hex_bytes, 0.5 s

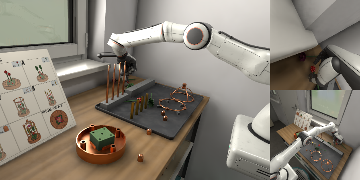R -13 387 1131, 28 96 0, 7 -2 100, 27, tips 21 33 177, 22 100 178, 9 62 106, -14 57 94, -30 55 85. Base. Camera 412, 4 36 93, 99 -11 0

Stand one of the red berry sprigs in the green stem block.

80A8018248087FB81CDB77F98418048027BA800800800800800800800800800800800800800
